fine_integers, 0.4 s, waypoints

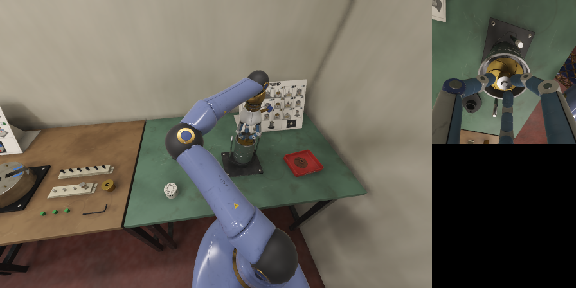R 513 -76 1086, 1 0 -100, -97 25 -1, 27, tips 0 -24 146, 17 10 145, -14 16 145. Base. Head -9 49. Camera 18 139 1616, 65 -10 -75, -15 -99 0
51304,-7646,108628,-19217,24765,-133,2738,0,-2359,14604,1711,1028,14544,-1437,1603,14547,0,0,0,-1489,8508

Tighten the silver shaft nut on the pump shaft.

51320,-7690,108913,-21867,22456,-189,4257,0,-2890,14664,2508,1488,14689,-2540,1491,14600,-7,6,1,-1485,8512
